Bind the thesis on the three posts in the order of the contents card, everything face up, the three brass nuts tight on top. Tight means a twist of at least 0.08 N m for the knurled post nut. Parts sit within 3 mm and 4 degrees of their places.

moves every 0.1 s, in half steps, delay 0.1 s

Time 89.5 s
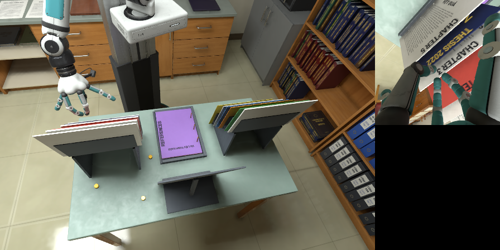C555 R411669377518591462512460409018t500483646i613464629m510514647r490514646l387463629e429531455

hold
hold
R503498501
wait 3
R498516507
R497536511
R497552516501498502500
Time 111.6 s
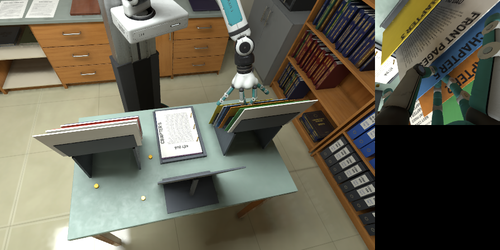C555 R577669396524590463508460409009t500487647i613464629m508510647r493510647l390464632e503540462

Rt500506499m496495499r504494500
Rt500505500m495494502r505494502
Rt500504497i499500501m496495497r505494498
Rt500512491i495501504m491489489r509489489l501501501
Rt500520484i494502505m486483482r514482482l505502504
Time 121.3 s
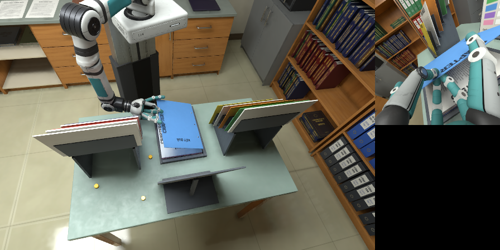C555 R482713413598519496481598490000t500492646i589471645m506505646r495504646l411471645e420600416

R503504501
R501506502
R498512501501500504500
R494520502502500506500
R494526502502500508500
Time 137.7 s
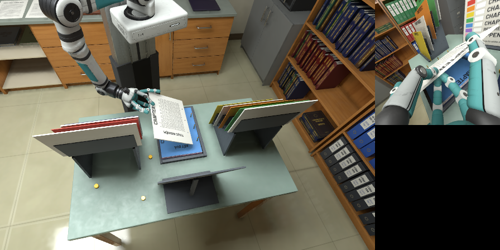C555 R471705418595518473477596484002t500490646i589471646m507506645r496506645l411471645e404593425

R519494487501498497500t502522484
R531490479503498497500t502522484
R540488474504498499500t502522485
R542490480t502522485
R537496492501500497500t502521485
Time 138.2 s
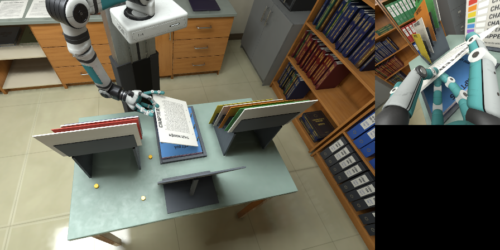C555 R479704413595519475478596486002t500490646i589471646m507506645r496506645l411470645e415591420

R526500502t502522484
R512498505t502522484
Rt502522484
Rt502522484
Rt502522484
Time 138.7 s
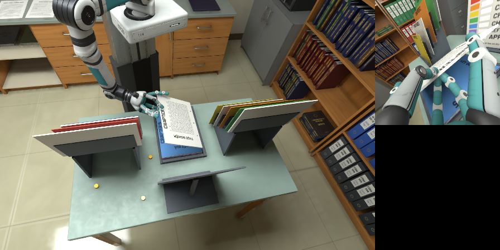C555 R482704413595518475478597487002t500490646i589471646m507506645r496506645l411470645e418591418

Rt502522484
Rt502522485
R501500502t502522485r510483487
Rt502522485
Rt502522485
R499498503t502522484
Rt502522484
Rt502522485
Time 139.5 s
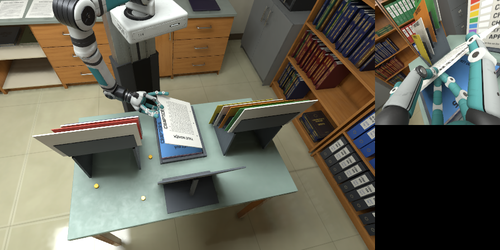C555 R482704413595518475478597487002t500490647i589471646m507506645r496506645l411470645e418592418

R504502505t502522485
R506506506t502522485
R506506504t502522484
R503506503t503522484r510483486
R503506503t503522484
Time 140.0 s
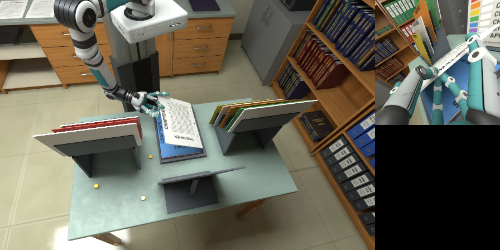C555 R483706413595518475478597487002t500490647i589471646m507506645r496506645l411470645e418594417

R503504503t503521485
R501504504t503521485
R501504504502502499500t503521485
R501504502t503521485
R501506502501500497500t503521485
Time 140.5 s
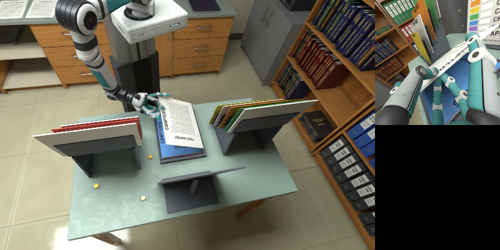C555 R484708414595518474478597488002t500490646i589471646m507506645r496506645l411470645e419595417

R496512501502500499500t503521485
R494518500504500501500t503521485
R492522501506500500500t502521485r511485488
R490526501507500502500t502521485
R490526501507502502500t502521485
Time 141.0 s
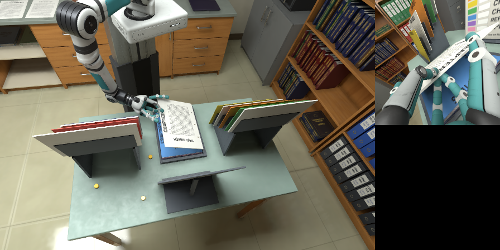C555 R482712413595520475478597492001t500491646i589471646m507506645r496506645l411471645e418599417

R492526501507502502500t503520486r510485488
R494530500508502504500t503520486
R494534500508502506500t502520486
R496536501507502508500t502520486m487486487
R498538501508502510500t502519486r511485487
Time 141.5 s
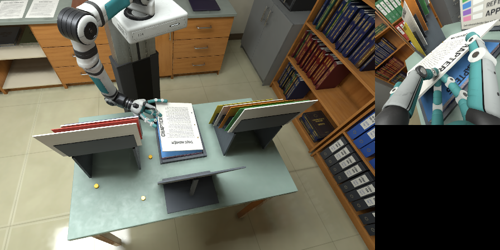C555 R480722413593526475474596500001t500491646i589471646m506507645r495506645l411471645e416605418

R499534503508500510500t502519487
R499530503505500509500t502518487m488484486
R501518502t502518488r512484486
Rt502518488
R501498502501500502500t502517488m488482485
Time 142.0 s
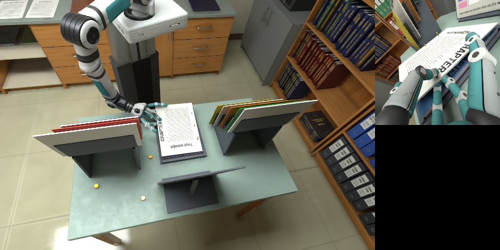C555 R479729412592531476469595504002t500492645i589471646m506508646r495507646l411471645e417608417

Rt502517488
Rt502517488r513484486
Rt502517489
R501500502499502504500t502517489
R501500502501502508500t502517489
R503500501503500510500t502517489m488482485
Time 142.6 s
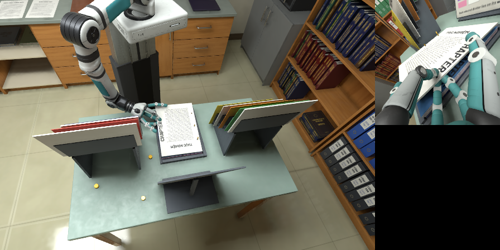C555 R479729412591534476467594505002t500492645i589471646m506507646r495507646l411471645e417607417

R501500502503500510500t502517489r512483485
R500502500504502511500t502516489
R500502500504502511500t502516489
R501500502504500511500t502516489
R501500502503500510500t502516490
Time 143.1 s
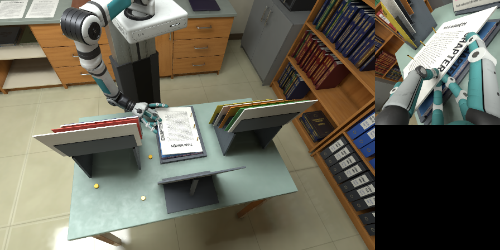C555 R479730412587543476458590509002t500492645i589471646m507507646r496508646l411471645e420602416

R501502502503502510500t502516490r513482485
R503502501503502510500t502515490m487482484r513482484
R502500499504500511500t502515490
R500500500504500511500t502515491
R500502500504502511500t502515491m486481484
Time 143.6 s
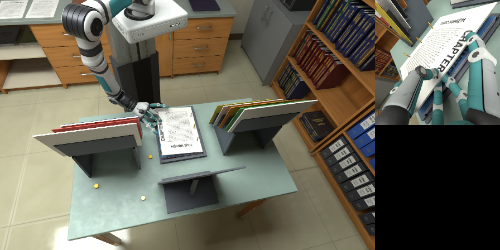C555 R479731412583551478450586512002t500492645i589471646m507508646r496508646l411471645e423598415

R501502502503502510500t502514491r513481483
R501500502503500510500t502514491m486481483
R501500502503500510500t502514492r513480483
Rt502513492
Rt502513492m486480482r513479482
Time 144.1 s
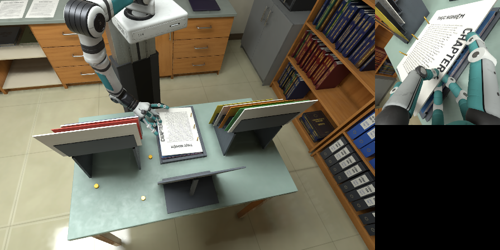C555 R479732412579557479444582515003t500492645i589471646m507508646r496509646l411471645e426595414

Rt502513492
Rt502513492
Rt502513493
Rt502512493
R500498500t501509495m489484487r510484487
Rt500503498m496494496r504494496
Rt500499500m500501500r500501500
hold
Rt500499500m500500499r500500499
Rt500498500m500499499r500499499
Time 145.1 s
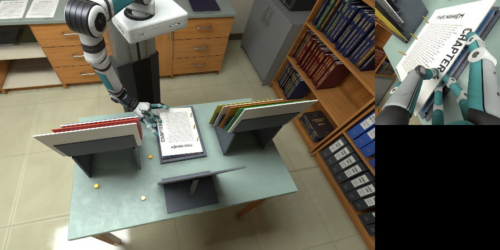C555 R479732412579558479444581515007t500491645i589471646m509511648r495511647l411471645e426595414

Rt500496500m501501499r499501499
Rt500493501i508497496m502502499r496503499l492498496
Ri513496492m502503499r495503499l487496493
Rt500496501i518494488r495502499l487496492
Ri515495489r495502500l487496491
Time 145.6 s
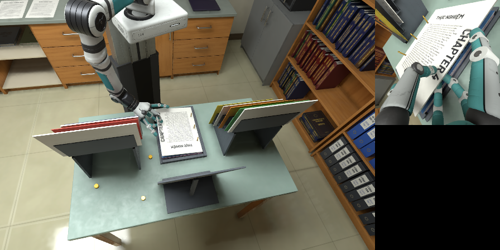C555 R479732412578558478444581515017t500484646i600467639m511514646r492514646l400467639e427594414

Ri510497492m499500501l489496492
Ri506498495r496502501l492497493
Ri504499497m499499500l495498496
Ri503499498r497502502
R499500504
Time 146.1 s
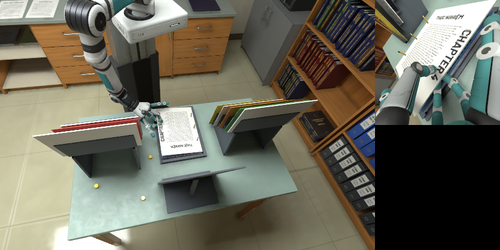C555 R479732412578558479444581515018t500483646i613463629m510514647r490514645l388463630e427594414

R487498513
R471498522r497502502
R462496525
R461494528r499500501
R468486523r500498500
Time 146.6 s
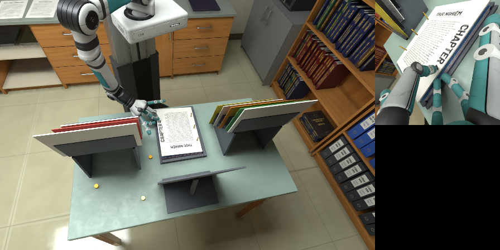C555 R472732417578558478444581515021t500483646i612464630m510514647r487517648l388463629e417594418

R478476518r502497499
R497462509498496501500r503498499
R515450499497490503500
R534444487492482509500
R545444477489476512500
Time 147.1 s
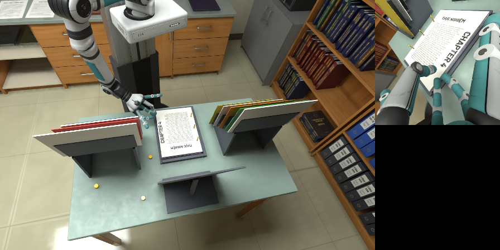C555 R473721418578560482440580508018t500483646i612464630m510514647r489514647l388463629e420582419

R554440472488470514500
R558436471488468514500
R562434469488468514500
R562434469486470515500
R562434471484470516500
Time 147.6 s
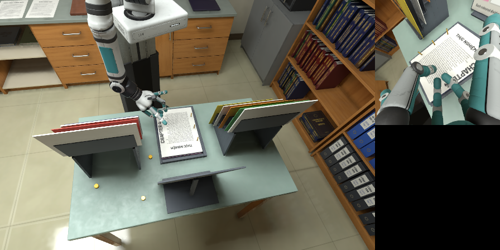C555 R488705409571570496431570481018t500483646i612464630m510514647r490514647l388463629e444560422

R563434473484470516500
R565434473484470516500
R567434472483472514500
R567434472482472514500
R567434474482472514500
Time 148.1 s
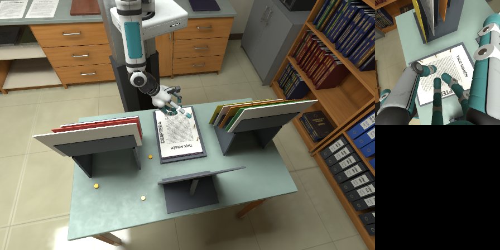C555 R504689402561579502430556455018t500483646i612464630m510514647r490514647l388463629e460545432

R567434474480472515500
R569436473480472515500
R570436475480474515500
R570436475479474513500
R570438477477474514500
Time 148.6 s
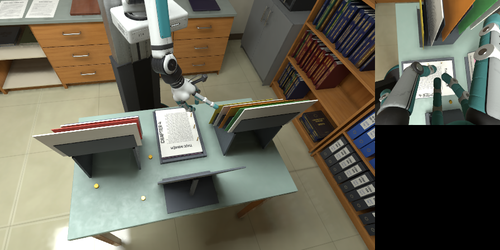C555 R523673395548588501438535429018t500483646i612464630m510514647r490514647l388463629e471534447

R570438477477474512500
R570438477477474512500
R569438480477474512500
R569438480477474512500
R570438477477474512500
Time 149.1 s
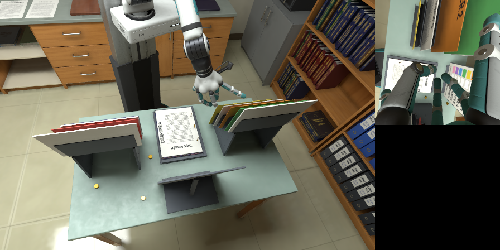C555 R544655388537592491458508410018t500483646i612464630m510514647r490514647l388463629e479529458

R570440477477474512500
R570442477477474512500
R570444475477474512500
R569444473475474514500
R569444473475476514500
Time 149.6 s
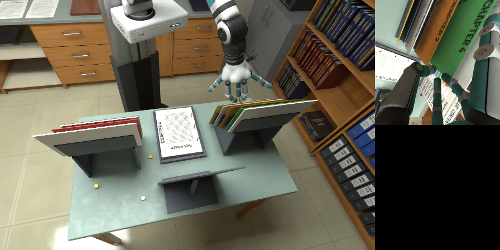C555 R563639380529593478482483403018t500483646i612464630m510514647r490514647l388463629e486531461

R569446473475476512500
R569448471477476512500
R565452473477478514500
R549462478480482511500
R533474485487488506500
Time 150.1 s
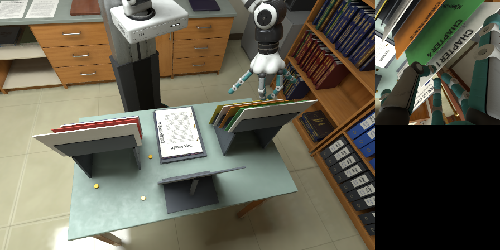C555 R580628373523591466504464407018t500483646i612464630m510514647r490514647l388463629e494535460

R515484493492494502500
hold
hold
hold
hold
hold
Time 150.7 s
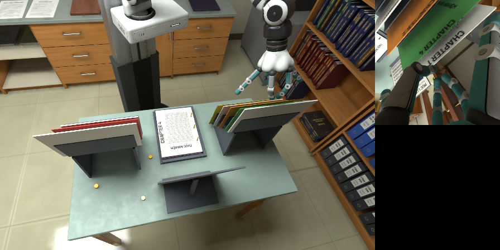C555 R584625371523590462508460409018t500483646i612464630m510514647r490514647l388463629e497537460

R494498500
hold
R494498500
hold
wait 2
R494514506502500499500
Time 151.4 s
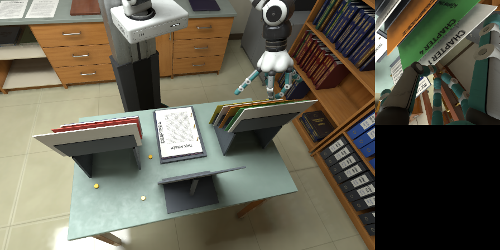C555 R583625371523590462508460409018t500483646i612464630m510514647r490514647l388463629e496537460

R489532512
R488546514502498499500
R490552516
R492552513
R494546508499500498500
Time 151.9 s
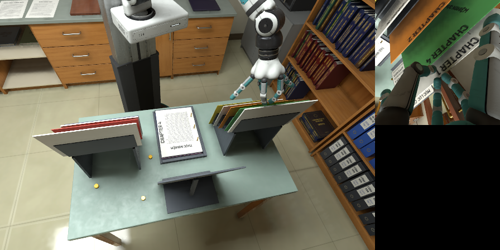C555 R582638374524590464509461408018t500483646i612464630m510514647r490514647l388463629e497538459

R494538506
R494532506
R496524506
R496518506
R496510506
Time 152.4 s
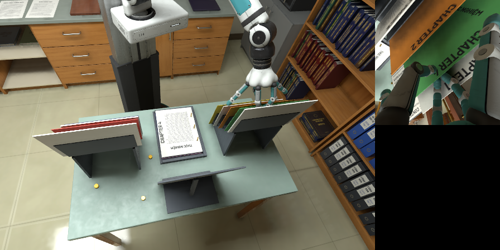C555 R581646376524590464509461409018t500483646i612464630m510514646r490514647l388463629e499539458

hold
R496498501
Rt500501500m499499500r502498499
Rt500504500m497496500r504496499
Rr503496500
Rt500504500m497496500r503496500
Rt500504500m497496500r503496500
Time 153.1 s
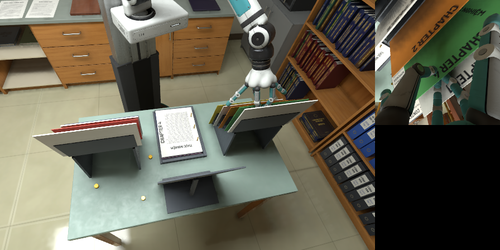C555 R581647376524590464509461408010t500487646i612464630m508511647r493510647l388463629e499540458

Rt500504501m497496500r503495500
Rt500504500m496495500r504495501
Rt500499500m495494501r504495501
Rt500508495i499500500m493492494r506492494l501501501
Rt500517489i497501503m489486487r511486487l504502504
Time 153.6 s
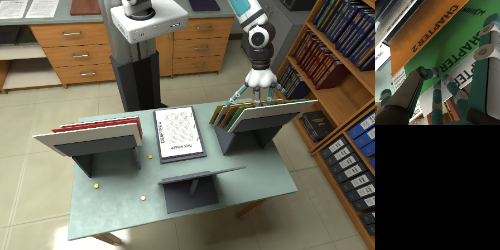C555 R581647376524590464509461408004t500489647i612464630m507507650r493507650l388463629e499540458

Rt500523483i494502505m486483481r515483481l506502505
Rt500521485i494502505m486484483r514483483l506502505
Rt500520487i494502505m486482484r514482484l506502505
Rt500518488i494502505r514481484l506502505
Rl506502505
